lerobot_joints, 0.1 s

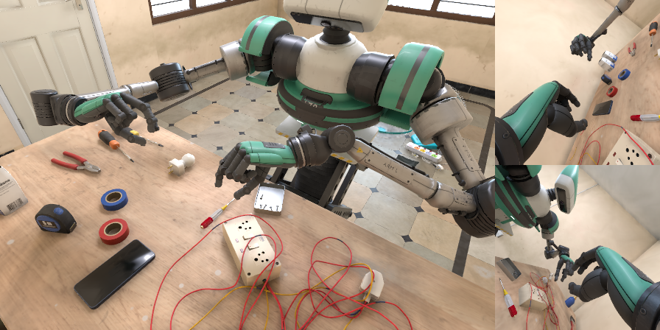R joints 77 37 -47 51 153 -110 -99, 518 -185 226, -13 83 -54, -52 41 75, 25, tips 15 28 124, 23 67 125, 6 68 125, -10 40 66, -21 39 59. L joints 53 51 -48 134 34 -46 20, 486 14 166, 59 -28 -76, -41 71 -58, 17, tips 15 -24 125, 15 -69 125, 6 -43 75, -10 -40 66, -22 -39 60. Torso joints 236. Camera 804 295 562, -62 -47 -63, -61 79 1
{"right_j1.pos": 77.4, "right_j2.pos": 37.5, "right_j3.pos": -47.0, "right_j4.pos": 51.2, "right_j5.pos": 153.5, "right_j6.pos": -110.0, "right_j7.pos": -99.2, "right_grip.pos": 26, "right_thumb_x.pos": 15.2, "right_thumb_y.pos": 27.7, "right_thumb_z.pos": 123.7, "right_index_x.pos": 23.5, "right_index_y.pos": 67.3, "right_index_z.pos": 125.3, "right_middle_x.pos": 6.0, "right_middle_y.pos": 67.5, "right_middle_z.pos": 124.9, "right_ring_x.pos": -9.6, "right_ring_y.pos": 40.4, "right_ring_z.pos": 65.6, "right_little_x.pos": -21.2, "right_little_y.pos": 39.2, "right_little_z.pos": 59.2, "left_j1.pos": 53.3, "left_j2.pos": 50.6, "left_j3.pos": -47.9, "left_j4.pos": 134.1, "left_j5.pos": 33.7, "left_j6.pos": -45.6, "left_j7.pos": 19.7, "left_grip.pos": 18, "left_thumb_x.pos": 15.4, "left_thumb_y.pos": -23.8, "left_thumb_z.pos": 124.8, "left_index_x.pos": 15.2, "left_index_y.pos": -68.8, "left_index_z.pos": 125.4, "left_middle_x.pos": 6.1, "left_middle_y.pos": -43.4, "left_middle_z.pos": 74.6, "left_ring_x.pos": -9.6, "left_ring_y.pos": -40.3, "left_ring_z.pos": 66.1, "left_little_x.pos": -21.6, "left_little_y.pos": -39.1, "left_little_z.pos": 59.7, "t1.pos": 236.0}

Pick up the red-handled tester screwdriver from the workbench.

{"right_j1.pos": 77.4, "right_j2.pos": 37.5, "right_j3.pos": -47.0, "right_j4.pos": 51.2, "right_j5.pos": 153.5, "right_j6.pos": -110.0, "right_j7.pos": -99.2, "right_grip.pos": 32, "right_thumb_x.pos": 14.9, "right_thumb_y.pos": 23.8, "right_thumb_z.pos": 124.1, "right_index_x.pos": 23.4, "right_index_y.pos": 69.5, "right_index_z.pos": 125.7, "right_middle_x.pos": 6.0, "right_middle_y.pos": 69.7, "right_middle_z.pos": 125.2, "right_ring_x.pos": -9.7, "right_ring_y.pos": 40.6, "right_ring_z.pos": 66.2, "right_little_x.pos": -21.3, "right_little_y.pos": 39.3, "right_little_z.pos": 59.8, "left_j1.pos": 59.4, "left_j2.pos": 46.6, "left_j3.pos": -58.6, "left_j4.pos": 134.2, "left_j5.pos": 34.1, "left_j6.pos": -51.4, "left_j7.pos": 5.3, "left_grip.pos": 17, "left_thumb_x.pos": 15.5, "left_thumb_y.pos": -24.4, "left_thumb_z.pos": 124.8, "left_index_x.pos": 15.2, "left_index_y.pos": -69.1, "left_index_z.pos": 125.9, "left_middle_x.pos": 6.0, "left_middle_y.pos": -43.8, "left_middle_z.pos": 74.3, "left_ring_x.pos": -9.7, "left_ring_y.pos": -40.5, "left_ring_z.pos": 65.4, "left_little_x.pos": -21.2, "left_little_y.pos": -38.4, "left_little_z.pos": 59.6, "t1.pos": 236.0}
